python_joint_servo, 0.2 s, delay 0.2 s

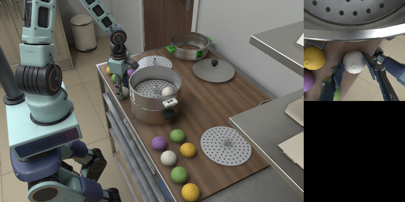R joints -55 25 -35 135 31 28 39, 339 131 39, 0 0 -100, -70 -71 0, 53. Torso joints 346. Base. Camera 71 -755 789, 32 68 -67, 90 -43 -1
arm.servo_j([-0.951, 0.438, -0.609, 2.352, 0.540, 0.485, 0.678])
arm.gripper.move(0.053)
torso.move(0.346)
base.move(0.000, 0.000, 0.000)

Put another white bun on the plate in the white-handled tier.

arm.servo_j([-1.134, 0.253, -0.797, 2.317, 0.290, 0.666, 0.901])
arm.gripper.move(0.051)
